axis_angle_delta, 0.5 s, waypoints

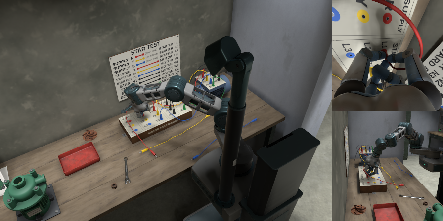R 690 192 863, 35 -26 -90, 69 -58 43, 0, tips 0 -20 157, 12 0 151, 0 -24 98, -6 0 149. Base. Camera -532 624 2006, 67 -32 -67, -49 -87 -7

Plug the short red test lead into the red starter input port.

position: 0.0 0.0 -2.3; rotation: -0.44 0.86 0.26 1.3; thumb: 0.0 0.0 0.0; index: -1.3 0.0 -0.6; middle: 0.0 0.0 0.0; ring: 1.3 0.0 -0.8
base: 0.0 0.0 0.0
